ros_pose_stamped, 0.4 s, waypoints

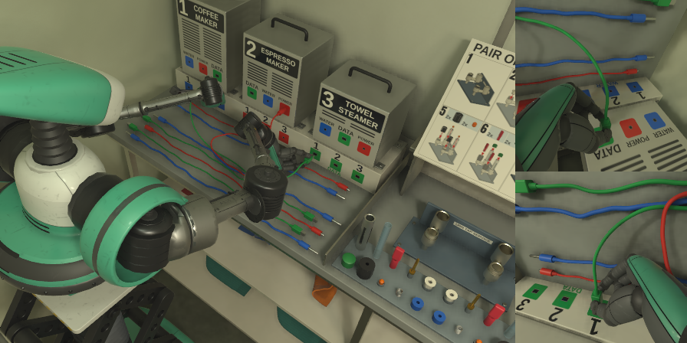R 655 -188 45, 74 -65 -16, -19 2 -98, 3, tips 15 34 124, 16 59 126, 6 45 63, -10 43 56, -22 42 51. L 660 208 143, 75 66 1, 0 -2 100, 3, tips 15 -35 124, 16 -60 126, 7 -45 63, -10 -43 56, -22 -42 50. Base. Camera -243 -651 983, 58 41 -71, 61 -79 4
right_pose: {position: {x: 0.6552, y: -0.1883, z: 0.0450}, orientation: {x: -0.349, y: 0.676, z: -0.605, w: 0.234}}
right_gripper: {position: 0.0031}
right_thumb: {thumb_x: 0.0146, thumb_y: 0.0338, thumb_z: 0.1241}
right_index: {index_x: 0.0156, index_y: 0.0592, index_z: 0.1256}
right_middle: {middle_x: 0.0063, middle_y: 0.0447, middle_z: 0.0625}
right_ring: {ring_x: -0.0100, ring_y: 0.0431, ring_z: 0.0560}
right_little: {little_x: -0.0219, little_y: 0.0417, little_z: 0.0513}
left_pose: {position: {x: 0.6597, y: 0.2080, z: 0.1434}, orientation: {x: 0.296, y: 0.637, z: 0.650, w: 0.289}}
left_gripper: {position: 0.0025}
left_thumb: {thumb_x: 0.0148, thumb_y: -0.0346, thumb_z: 0.1244}
left_index: {index_x: 0.0156, index_y: -0.0596, index_z: 0.1259}
left_middle: {middle_x: 0.0066, middle_y: -0.0448, middle_z: 0.0629}
left_ring: {ring_x: -0.0101, ring_y: -0.0430, ring_z: 0.0557}
left_little: {little_x: -0.0221, little_y: -0.0415, little_z: 0.0505}
base: {forward: 0.0000, left: 0.0000, turn_left: 0.000}

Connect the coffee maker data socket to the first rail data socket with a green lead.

right_pose: {position: {x: 0.6596, y: -0.1883, z: 0.0415}, orientation: {x: -0.349, y: 0.676, z: -0.605, w: 0.236}}
right_gripper: {position: 0.0000}
right_thumb: {thumb_x: 0.0166, thumb_y: 0.0428, thumb_z: 0.1221}
right_index: {index_x: 0.0176, index_y: 0.0502, index_z: 0.1236}
right_middle: {middle_x: 0.0063, middle_y: 0.0447, middle_z: 0.0624}
right_ring: {ring_x: -0.0101, ring_y: 0.0433, ring_z: 0.0558}
right_little: {little_x: -0.0215, little_y: 0.0417, little_z: 0.0514}
left_pose: {position: {x: 0.6649, y: 0.2080, z: 0.1411}, orientation: {x: 0.297, y: 0.637, z: 0.649, w: 0.290}}
left_gripper: {position: 0.0000}
left_thumb: {thumb_x: 0.0165, thumb_y: -0.0440, thumb_z: 0.1214}
left_index: {index_x: 0.0175, index_y: -0.0487, index_z: 0.1222}
left_middle: {middle_x: 0.0065, middle_y: -0.0448, middle_z: 0.0629}
left_ring: {ring_x: -0.0102, ring_y: -0.0432, ring_z: 0.0556}
left_little: {little_x: -0.0218, little_y: -0.0415, little_z: 0.0503}
base: {forward: -0.0001, left: 0.0001, turn_left: 0.000}
